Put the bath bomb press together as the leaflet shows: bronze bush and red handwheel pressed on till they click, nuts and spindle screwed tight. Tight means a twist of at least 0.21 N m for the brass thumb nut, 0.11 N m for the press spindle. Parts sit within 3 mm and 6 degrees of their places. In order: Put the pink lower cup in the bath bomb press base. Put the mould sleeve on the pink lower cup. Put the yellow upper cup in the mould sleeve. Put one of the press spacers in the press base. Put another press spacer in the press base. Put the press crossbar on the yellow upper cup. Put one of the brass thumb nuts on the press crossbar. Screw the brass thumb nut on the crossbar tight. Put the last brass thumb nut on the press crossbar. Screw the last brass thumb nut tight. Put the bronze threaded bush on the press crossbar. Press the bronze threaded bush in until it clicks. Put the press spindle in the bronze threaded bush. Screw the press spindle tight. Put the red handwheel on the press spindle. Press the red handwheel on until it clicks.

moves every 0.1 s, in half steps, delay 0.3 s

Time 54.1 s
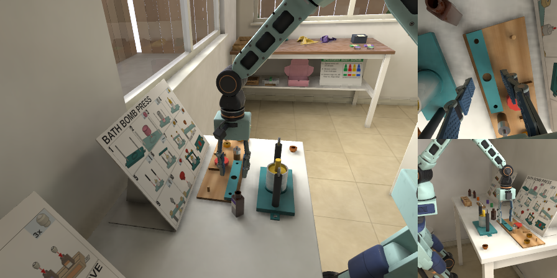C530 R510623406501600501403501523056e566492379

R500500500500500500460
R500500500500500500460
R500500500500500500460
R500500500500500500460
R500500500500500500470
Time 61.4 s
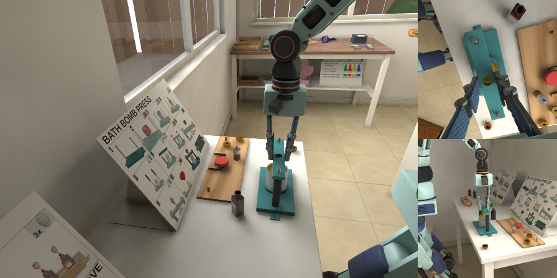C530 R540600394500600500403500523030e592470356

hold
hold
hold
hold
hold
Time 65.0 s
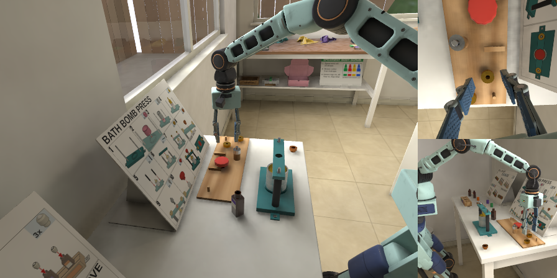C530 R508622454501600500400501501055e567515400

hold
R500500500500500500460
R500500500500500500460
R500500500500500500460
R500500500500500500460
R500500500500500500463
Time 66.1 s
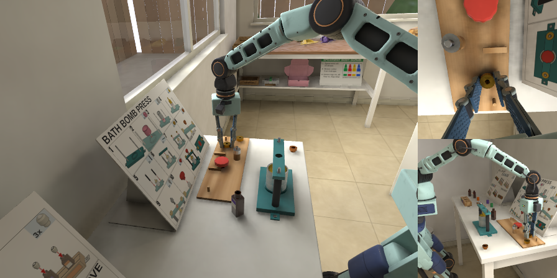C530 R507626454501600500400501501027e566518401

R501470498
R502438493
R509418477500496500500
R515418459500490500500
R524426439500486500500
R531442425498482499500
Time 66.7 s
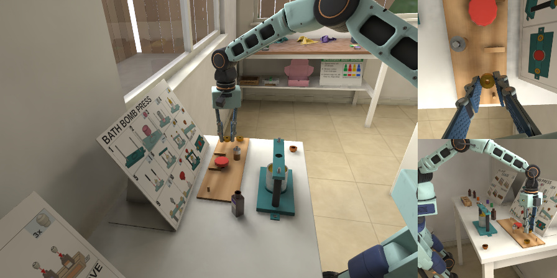C530 R508617453500600501400500500027e567514399

R533454416498478499500
R535460413498478499500
R534462410500478498500
R534464410500480498500
R534466410498478499500
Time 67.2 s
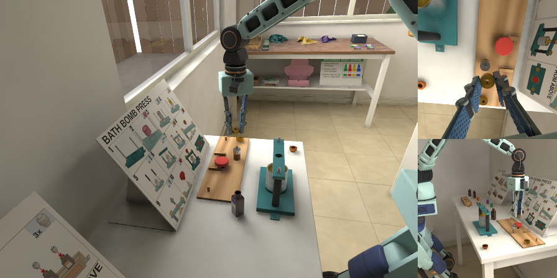C530 R515601434500600501401500484027e576493388

R534468411498478499500
R536470411498480499500
R535474407498480499500
R535478407498478499500
R535482407498476499500
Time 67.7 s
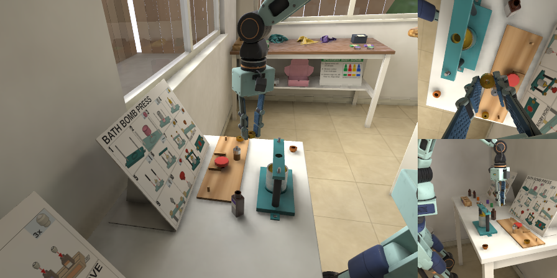C530 R524591409500600502406501465027e587477371

R535484407498476499500
R534488411498480499500
R525502434498486499500
R514514457498490499500
R506514482
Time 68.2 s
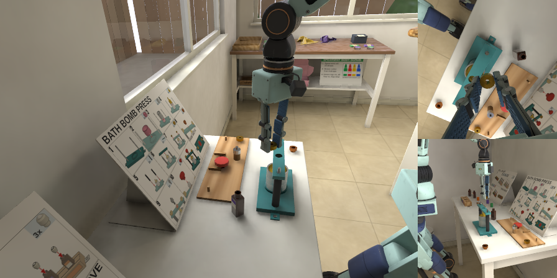C530 R533586384500600502416501446027e596468350

hold
R500500500
hold
R500500500500498500500
R498508499500486502500
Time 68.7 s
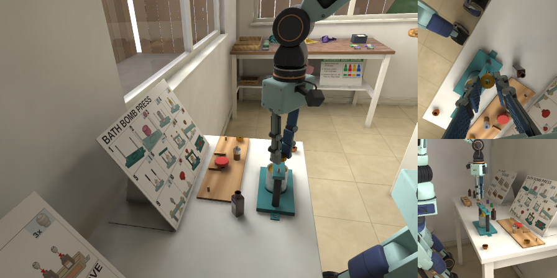C530 R536588376501600501419501441027e598466343

R498516499500474502500
R498518499500468500500
R498518499500468500500
R498518499500478500500
R500516498
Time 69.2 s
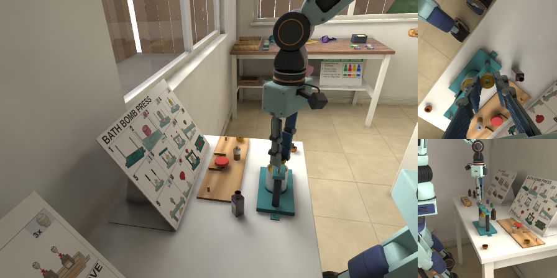C530 R536590376500600501428500431027e598466344

R500516498500498500500
R498516500
R498510500
hold
hold
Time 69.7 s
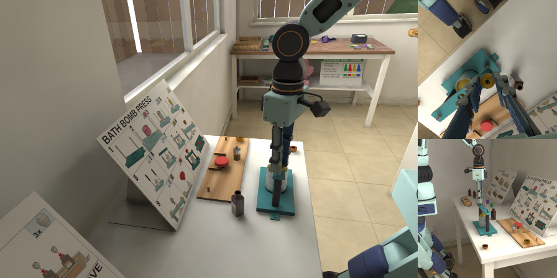C530 R535595375500600501437501422027e596467348

R499502502500546502500
R499502502500590502500
R499502502500608502500
R499502502500610502500
R499502502500610502500
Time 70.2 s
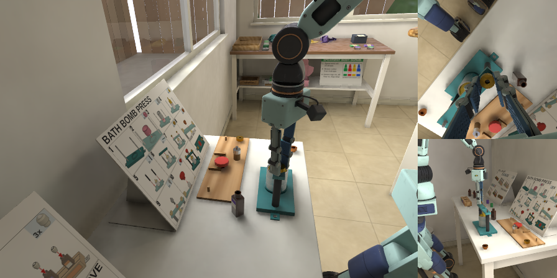C530 R536596375500600501421501438027e595468348

R499502502500612502500
R499502502500612502500
R499502502500608502500
R500502502500610502500
R500502500500610500500
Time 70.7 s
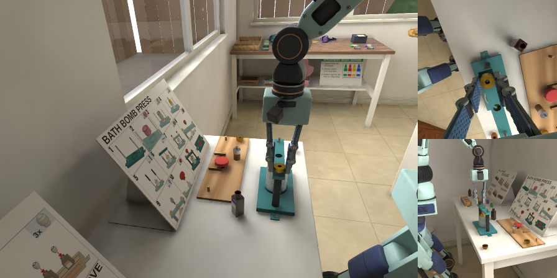C530 R536596375500600501406500534026e594467346

R500500500500610500500
R500500500500610502500
R500500500500610502500
R500500500500610500500
R500500500500606500500
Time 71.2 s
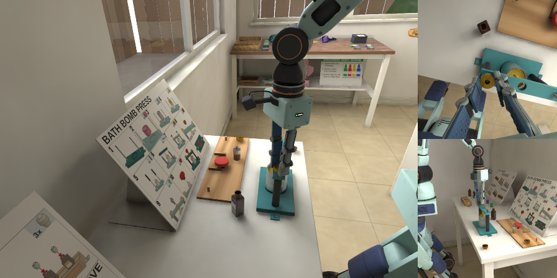C530 R536596375500600501480499598026e594467344

R500500500500610502500
R500500500499606502500
R498500500498606500500
R498500499498608500500
R498500499500610502500
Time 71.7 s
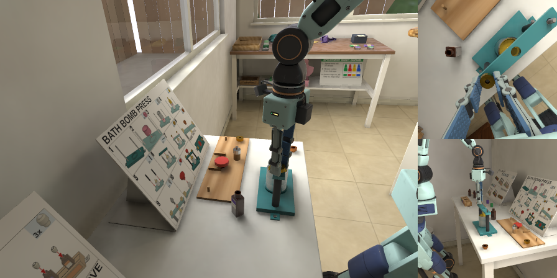C530 R536596375500600502574499567026e593467343

R498500499500610502500e501500504
R498500500499606502500
R498500500499608502500
R498500500500608502500
R498500500500606502500
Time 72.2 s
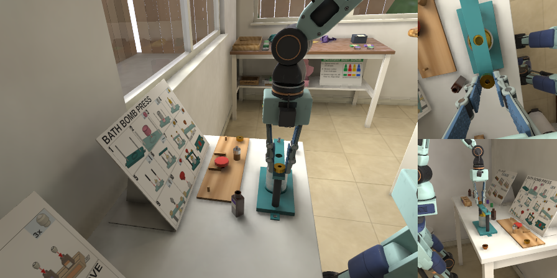C530 R536596375500600501596500472026e592467343

R496500501500608502500
R496500501500610500500
R496500501500602502500
R496500501500570502500
R496500501500534502500
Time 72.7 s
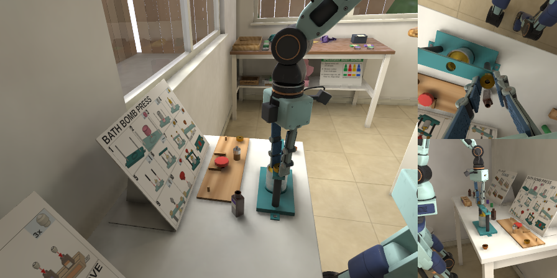C530 R536596375500600501526501403026e592467342

R496500501500518500500
R496500501500516500500
R496500501500516502500
R498500500500514502500
R496500501500514502500
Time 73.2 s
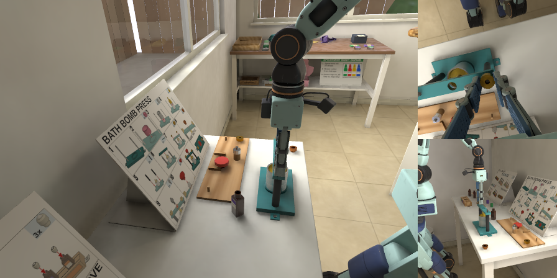C530 R536596375501600500478500402026e591467342

R496500501500516500500
R498500500500516500500
R498502500500514500500e493500489
R498500500500514502500e489502478
R498502500500514502500e483502473
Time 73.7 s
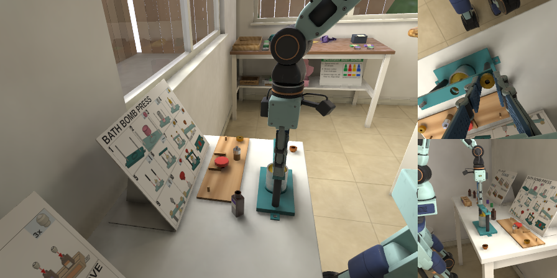C530 R536596375500600500463500407026e591467342

R498500500500516500500e481502472
R498502500500518500500e478504468
R499502502502520500500e476506461
R499500502502522500500e473508457
R499500502500524500500e471508458
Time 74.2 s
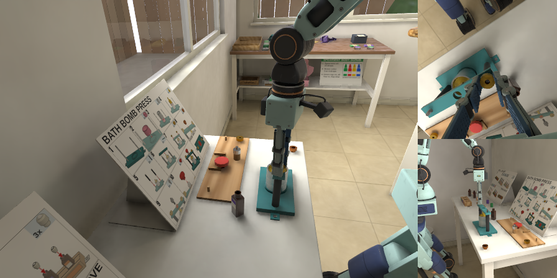C530 R536596375500600500450500414026e588467336

R499500502502524500500e469510456
R499500502502524500500e469512456
R499500502502524501500e468516454
R499500502502524500500e468518454
R499500502502524500500e467520457
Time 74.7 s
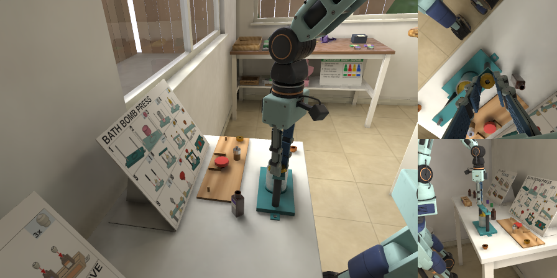C530 R536596375500600500432500427026e581469326

R497500503500516500500
hold
hold
R499500502e497504488
R498500500502498501513e494508485
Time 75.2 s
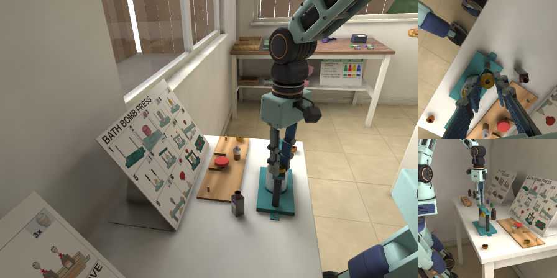C530 R536596375500600500419500441026e573473316

hold
hold
hold
R502500500500492500500
R502500500500456498500e507494511
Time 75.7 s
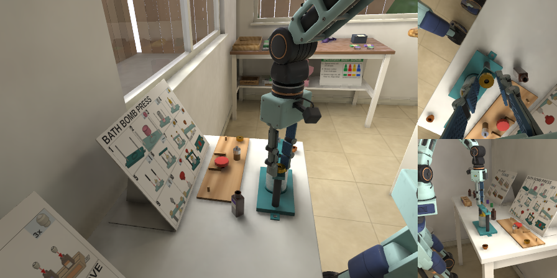C530 R535596375500600501419500441040e572474314

R500500500500418498500
R500500500500398500500
R500500500500394500500
R500500500500396500500
R500500500500396500500
